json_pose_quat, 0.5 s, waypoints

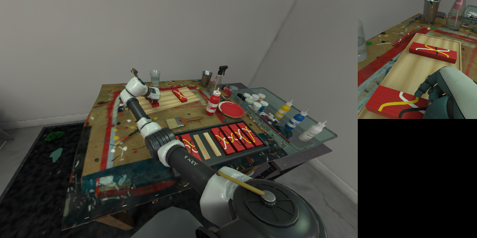R 730 -364 51, 52 -9 -85, -17 -99 0, 24, tips 15 19 124, 16 73 125, 6 43 65, -9 41 58, -21 41 53. Base. Head -39 37. Camera 129 -56 510, 52 -50 -69, -62 -78 10
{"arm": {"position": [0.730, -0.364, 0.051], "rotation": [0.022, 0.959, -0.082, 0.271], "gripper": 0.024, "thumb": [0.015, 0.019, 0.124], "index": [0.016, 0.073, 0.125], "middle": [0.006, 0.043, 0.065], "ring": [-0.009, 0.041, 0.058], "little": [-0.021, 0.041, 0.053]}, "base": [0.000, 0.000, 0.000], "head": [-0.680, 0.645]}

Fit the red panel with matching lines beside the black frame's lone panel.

{"arm": {"position": [0.697, -0.379, 0.168], "rotation": [-0.085, 0.956, 0.094, 0.266], "gripper": 0.010, "thumb": [0.016, 0.037, 0.120], "index": [0.017, 0.054, 0.120], "middle": [0.006, 0.045, 0.063], "ring": [-0.010, 0.042, 0.057], "little": [-0.022, 0.042, 0.051]}, "base": [0.000, 0.000, 0.001], "head": [-0.669, 0.651]}
